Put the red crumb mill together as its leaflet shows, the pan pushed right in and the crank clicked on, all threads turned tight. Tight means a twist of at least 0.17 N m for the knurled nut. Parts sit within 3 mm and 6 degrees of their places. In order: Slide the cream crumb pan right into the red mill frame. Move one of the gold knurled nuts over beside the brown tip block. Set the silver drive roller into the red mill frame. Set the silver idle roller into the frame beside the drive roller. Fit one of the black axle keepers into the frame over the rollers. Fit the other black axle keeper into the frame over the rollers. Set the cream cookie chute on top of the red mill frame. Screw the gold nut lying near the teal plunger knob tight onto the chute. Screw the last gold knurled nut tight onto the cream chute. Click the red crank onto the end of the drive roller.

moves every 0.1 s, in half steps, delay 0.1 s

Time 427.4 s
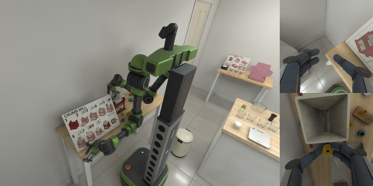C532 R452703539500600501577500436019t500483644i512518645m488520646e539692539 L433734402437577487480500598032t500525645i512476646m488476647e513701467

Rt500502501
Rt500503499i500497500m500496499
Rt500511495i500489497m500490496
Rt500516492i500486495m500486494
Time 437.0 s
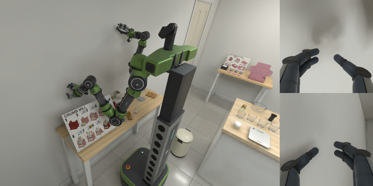C532 R460551587408464487533444424036t500473645i512526646m488526646e504646587 L383656483422537551486569429035t500526645i512475646m488474647e476695462

R555468562462506523500 L540518579467534499500
R555472562461506521500 L544520577467534499500
R555478562459506522500 L547524572469532498500
R553482563458506521500 L549526571469532498500
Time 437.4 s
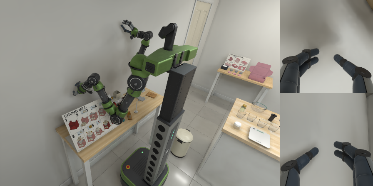C532 R469545598413450500539432438036t500473645i512526646m488526646e510645596 L390660497434548557471554421035t500526645i512475646m488474647e478696467

R553488563460506519500 L552526568469534498500
R554492564460506519500 L555528566469534498500
R553498566460506519500 L559530561469534498500
R553504566459506518500 L561532557469534498500
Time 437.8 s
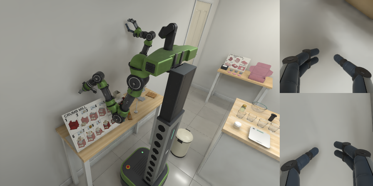C532 R479543611422441519547423457036t500473645i512526646m488526646e519646605 L401666511447561559453537420035t500526645i512475646m488474647e483697472

R553510566459508518500 L563534553469534498500
R551514567459508518500 L565534549470534497500
R550520565457508516500 L567534545470534497500
R550526565457508516500 L568534542470534497500
